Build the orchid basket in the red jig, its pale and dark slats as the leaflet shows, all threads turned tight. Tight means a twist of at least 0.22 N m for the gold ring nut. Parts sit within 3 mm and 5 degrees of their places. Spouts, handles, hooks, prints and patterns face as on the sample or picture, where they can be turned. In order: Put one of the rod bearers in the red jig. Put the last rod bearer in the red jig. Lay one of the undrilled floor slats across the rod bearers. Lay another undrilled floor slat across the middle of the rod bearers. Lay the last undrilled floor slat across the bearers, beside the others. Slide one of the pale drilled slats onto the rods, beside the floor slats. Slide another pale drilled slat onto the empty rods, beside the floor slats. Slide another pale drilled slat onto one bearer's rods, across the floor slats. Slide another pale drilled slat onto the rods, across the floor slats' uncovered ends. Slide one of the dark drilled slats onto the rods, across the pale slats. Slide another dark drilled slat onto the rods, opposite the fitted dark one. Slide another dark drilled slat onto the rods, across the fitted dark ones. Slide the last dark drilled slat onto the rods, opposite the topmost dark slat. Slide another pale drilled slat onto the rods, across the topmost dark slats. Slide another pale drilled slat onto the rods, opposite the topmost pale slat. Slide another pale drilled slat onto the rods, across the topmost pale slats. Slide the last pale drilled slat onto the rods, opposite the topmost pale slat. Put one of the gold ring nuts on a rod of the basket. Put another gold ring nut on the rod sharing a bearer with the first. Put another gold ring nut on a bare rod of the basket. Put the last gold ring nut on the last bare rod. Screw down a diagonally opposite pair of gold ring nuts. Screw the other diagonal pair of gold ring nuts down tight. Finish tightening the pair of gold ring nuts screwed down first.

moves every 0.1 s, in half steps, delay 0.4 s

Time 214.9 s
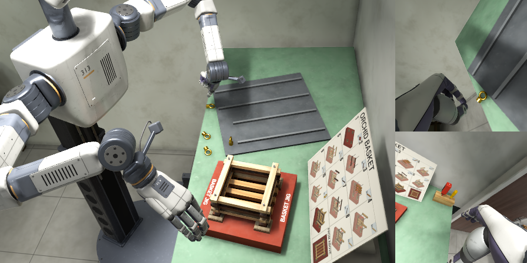C545 R469694377500600500587500450096t515488623i521606624m504606625r487607622l472604602e367659375 L481774579466594503490500401000t515460622i517448624m506456569r491460561l479461555e481680616

Lt501490497i502510497m500500498r500500498l500499498
Lt501493498i501506498m500500497r500500497l501500497
Lt500495499i500505499m500500497l501500497
Lm500500497r500500497l500500498
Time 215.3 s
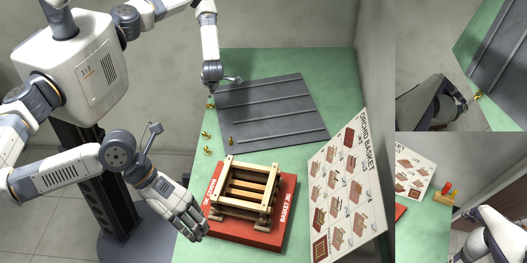C545 R469694377500600500587500450096t515488623i521606624m504606625r487607622l472604602e367659375 L482770574470595505482499402000t515460625i516447626m506457574r490460566l479461560e482680614

Lm500500497l500499498
Lt501495498r499499498
hold
hold
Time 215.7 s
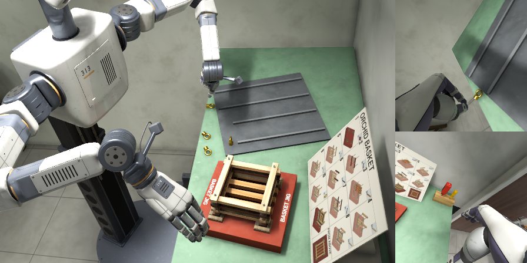C545 R469694377500600500587500450096t515488623i521606624m504606625r487607622l472604602e367659375 L482770574470595505482499402000t515459625i517448626m506457571r491460563l479461557e482680614

hold
hold
Li501504498
hold
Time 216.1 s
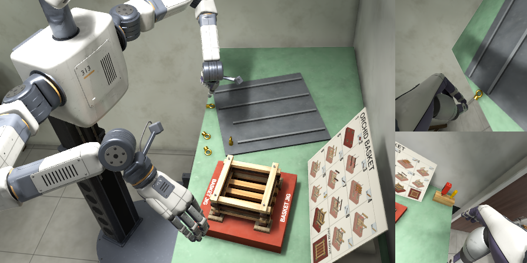C545 R469694377500600500587500450096t515488623i521606624m504606625r487607622l472604602e367659375 L482770574470595505482499402000t515459625i517448626m506457569r490459561l479460555e482680614

L498502503t501496498i501503499
L496506511500496504500t500503499i500497500m500500501r500500501l500500501
L493512524501492510500t500512500i499488501m500500504r500501503l500500502
L490522538502486520500t500516500i498483500m500500506r500502503l500500503
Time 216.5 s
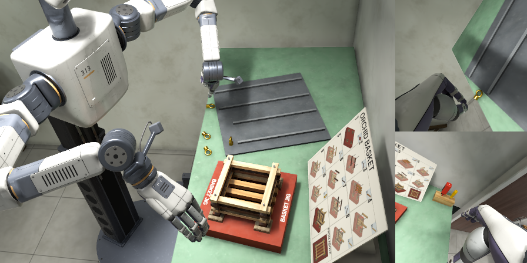C545 R469694377500600500587500450096t515488623i521606624m504606625r487607622l472604602e367659375 L482770574470595505482499402000t515459624i517448625m506457569r490459561l479460555e482680614

L488536549505480528500m500500502r500501503l500500502
L490552550504474537500t500507500m500500502l500500502
R500500500 L492564542502470540500
L497566529500474537500r500499501
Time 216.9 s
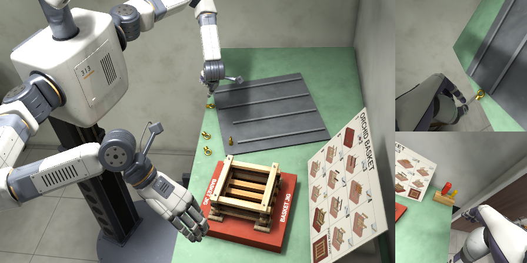C545 R469694377500600500587500450096t515488623i521606624m504606625r487607622l472604602e367659375 L481772577466594504486499401002t515466624i516441626m506457571r490460563l478460556e481680615

L499558518497480529500r500499501l501501501
L499542509499486518500t500499500
L499528502499492509500
L500514500
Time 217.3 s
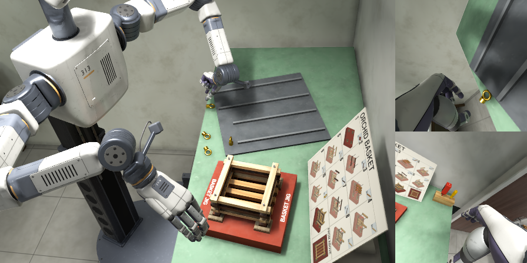C545 R469694377500600500587500450096t515488623i521606624m504606625r487607622l472604602e367659375 L478782586444583498504500400017t515476624i515431626m506457574r490461565l478460559e482683614

L500504500499500502500
hold
hold
L500508500
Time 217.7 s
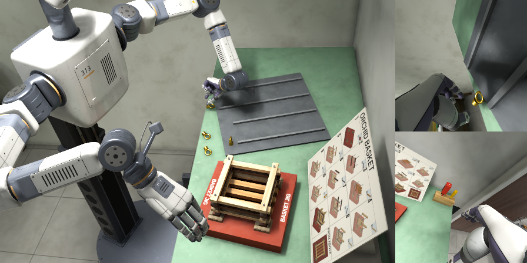C545 R469694377500600500587500450096t515488623i521606624m504606625r487607622l472604602e366659375 L477789587435576492512500401016t515475624i515431626m506457574r490460566l479461560e485688610

L499518502
L499528502
L499532502
L499530502e511514481
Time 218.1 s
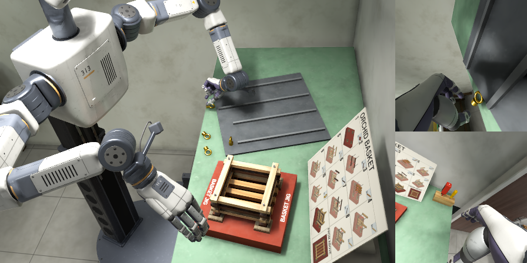C545 R469694377500600500587500450096t515488623i521606624m504606625r487607622l472604602e366659375 L478790587435575492512500401016t515475624i515431626m506457574r490460566l479461560e485688609

L500524500
L500512500
hold
hold
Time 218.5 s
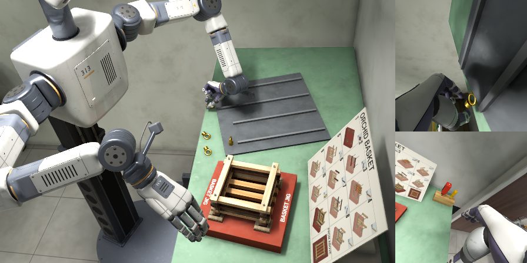C545 R469694377500600500587500450096t515488623i521606624m504606625r487607622l472604602e366659375 L477795587435575492512500401016t515475624i515431626m506457574r490460566l479461560e486691607

Lt500496500i500504500
hold
Li500504500
Lt500497500i500505500
Lt500497500
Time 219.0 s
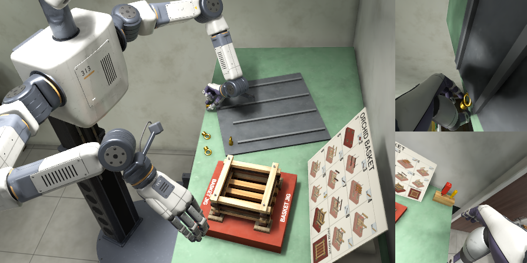C545 R469694377500600500587500450096t515488623i521606624m504606625r487607622l472604602e366659375 L477797587435575492512500401016t515475624i515431626m506457574r490460566l479461560e487692605

Lt500497500i500505500
Lt500497500i501505500
Lt500497500i501505500
Lt500498500i500503499
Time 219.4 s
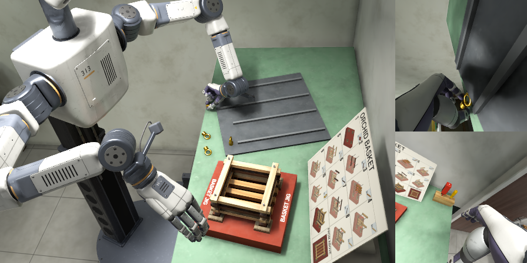C545 R469694377500600500587500450096t515488623i521606624m504606625r487607622l472604602e366659375 L477797587435575492512500401009t515470624i515436626m506457574r490460566l479461560e487692605

L500502500t501493498i501508497m500500498r500500498l500500498
Lt501487496i502513495m500500497r500500497
Lt501486495i502513495m500500497l501500497
Lt501485495i502514495m500500497r500500497
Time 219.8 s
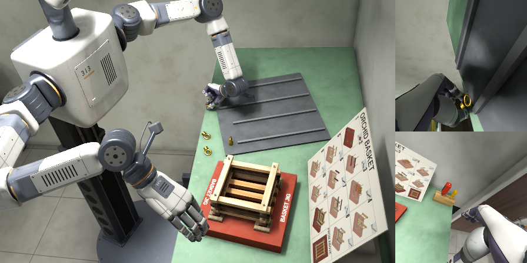C545 R469694377500600500587500450096t515488623i521606624m504606625r487607622l472604602e366659375 L477797587435575492512500401005t515469624i516440626m506457574r490460566l479461560e487692605

Lm500500497r500500497l501499497
Lm500500497
Lm500500497r500500497l500500498
Lm500500497l500500498
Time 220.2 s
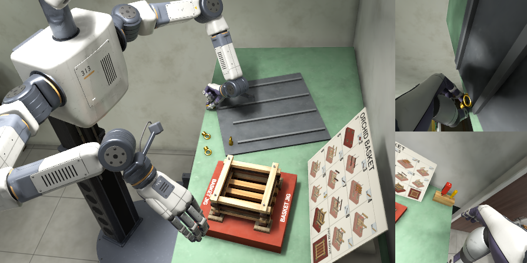C545 R469694377500600500587500450096t515488623i521606624m504606625r487607622l472604602e366659375 L477797587435576492512500401004t515468624i516442625m506457571r490460563l479461557e487692605

Lm500500497r500499497l500500498
L500496500
L500488500m500500497r500499498l500499498
L504480500
L514474499
L523472500i502513496m500499499r499499499l500499499
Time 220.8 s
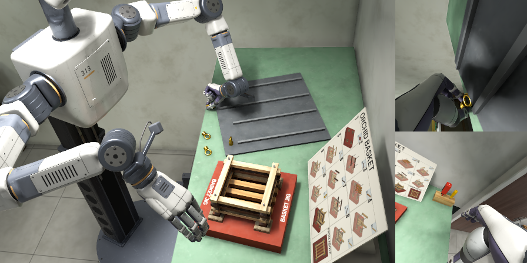C545 R469694377500600500587500450096t515488623i521606624m504606625r487607622l472604602e366659375 L477797587435575492512500401004t515467624i516442625m506456566r490460559l479460553e487692605

L531472499
L533462498501502498500
L534442497501506494500t502486496r500498500
L533416480502514485500
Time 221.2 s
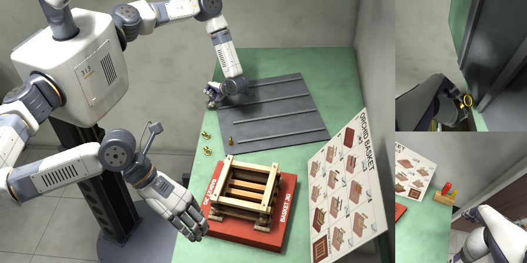C545 R469694377500600500587500450096t515488623i521606624m504606625r487607622l472604602e366659375 L478794587435576492512500401004t515468624i516442625m507456564r490459557l478459551e487691606

L529394454503524471500
L526390423501534462500
L531402398498540455500e517470482
L538424379494546450500e536480458
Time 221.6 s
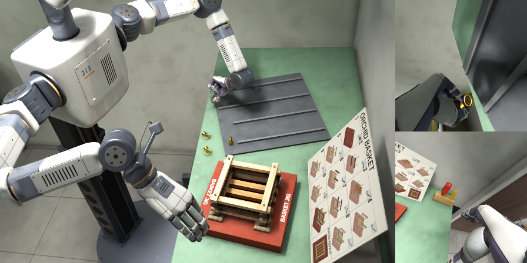C545 R469694377500600500587500450096t515488623i521606624m504606625r487607622l472604602e366659375 L485787587436577493510500401004t515467624i516441626m507455563r490458556l478458551e486687608

L543442370489548447500e545486443
L542458367484550447500
L542468367478552446500
L542476367473554447500
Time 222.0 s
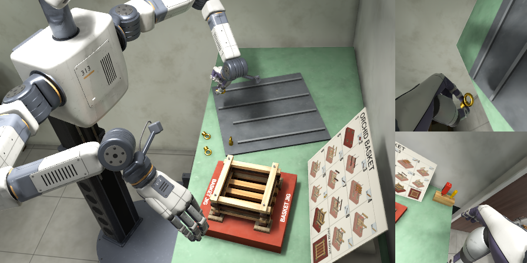C545 R469694377500600500587500450096t515488623i521606624m504606625r487607622l472604602e367659375 L491767575455589504490500400004t516467624i516441626m507455563r490457556l478458551e485680611

L543484370467554449500e528502447
L545490371462554450500e521506456
L547496370457554454500e512516472
L549500371454554460500e497544498
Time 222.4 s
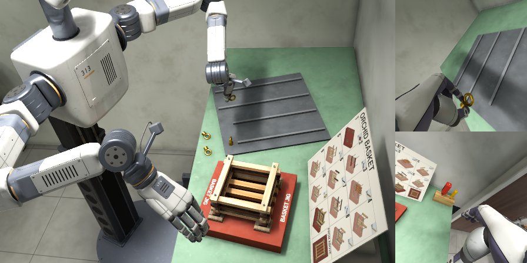C545 R469694377500600500587500450096t515488623i521606624m504606625r487607622l472604602e366659375 L501758549491600504458500409004t516467624i516441626m507455563r490457556l478458551e494678599

L553504373452554463500e489554507
L553506376449552468500e481564512
L556506375451550474500e477572512
L555508377452546479500e474584506
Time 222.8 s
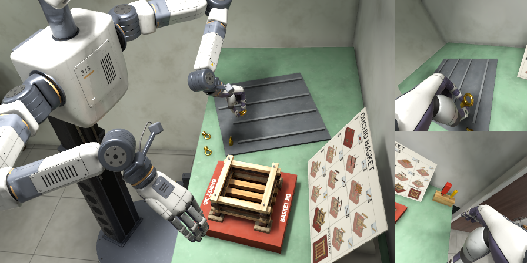C545 R469694377500600500587500450096t515488623i521606624m504606625r487607622l472604602e366659375 L510756526519597482432500427004t516467624i516441626m507455563r490457556l478458551e498680590

L557508378456542484500e473590491
L552510389463536488500e474588478
L546512409470528492500e476578470
L533518436480518495500t500486496e479564472
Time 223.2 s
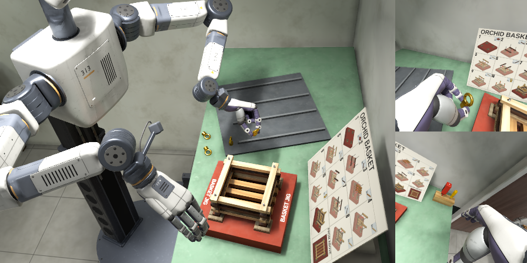C545 R469694377500600500587500450096t515488623i521606624m504606625r487607622l472604602e366659375 L521755496526576441409499459004t516467624i516441626m507455563r490457556l478458551e496691590

L522522462488510497500e483548478
L512520484494504499500e485532489
hold
hold
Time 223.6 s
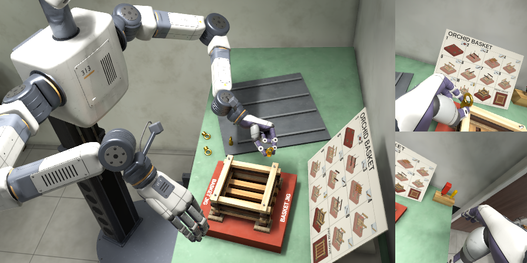C545 R469694377500600500587500450096t515488623i521606624m504606625r487607622l472604602e366659375 L530756473514556419401500483004t516467624i516441626m507455563r490457556l478458551e491707586

hold
hold
hold
hold
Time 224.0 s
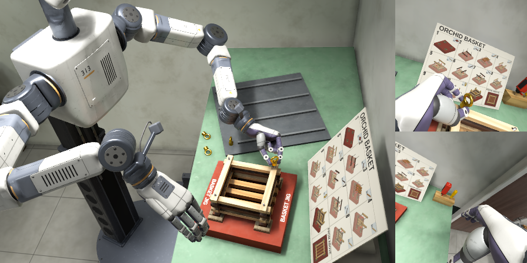C545 R469694377500600500587500450096t515488623i521606624m504606625r487607622l472604602e366659375 L533758467511551415401500488004t515467624i516441626m507455563r490457556l478458551e489714583

L502502501
hold
L500502500
hold
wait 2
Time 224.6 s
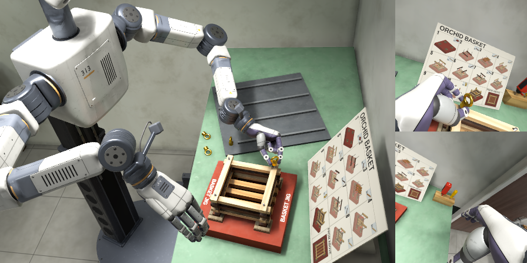C545 R469694377500600500587500450096t515488623i521606624m504606625r487607622l472604602e366659375 L533759467511551415401500488004t515467624i516441626m507455563r490457556l478458551e489714583

L497500501497500498500
L496502502492500491500e475532507
L496506502490500490500e467542509
hold
L500506500e483522502
L502508501498500499500e484520500
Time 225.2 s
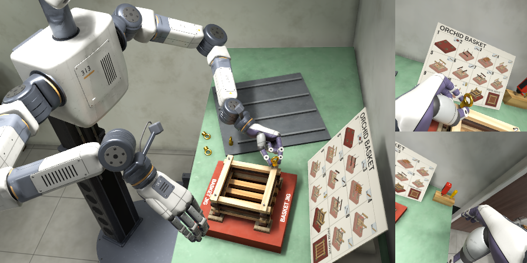C545 R469694377500600500587500450096t515488623i521606624m504606625r487607622l472604602e366659375 L533759467511551415401501487004t515467624i516441626m507455563r490457556l478458551e488715583

L500512500e482522499
L500510500e485518498
L500510500e489514498
Le496506500
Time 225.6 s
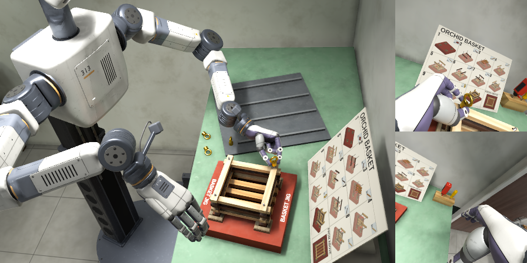C545 R469694377500600500587500450096t515488623i521606624m504606625r487607622l472604602e366659375 L532760468513546412401505487004t515467624i516441626m507455563r490457556l478458551e484721584

hold
hold
Lt501493498i501507498
Lt499500500i500501500e493506500
